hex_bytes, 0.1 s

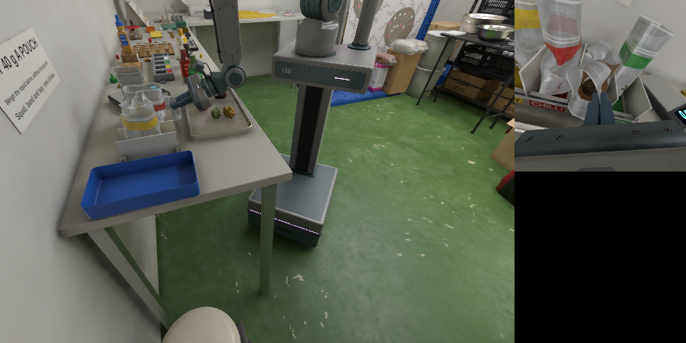R -277 348 726, -90 38 -20, -36 -44 82, 1. Base. Camera 1236, 0 66 75, 100 0 0

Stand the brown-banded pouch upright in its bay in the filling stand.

87C8357C784879188AFA7800800800
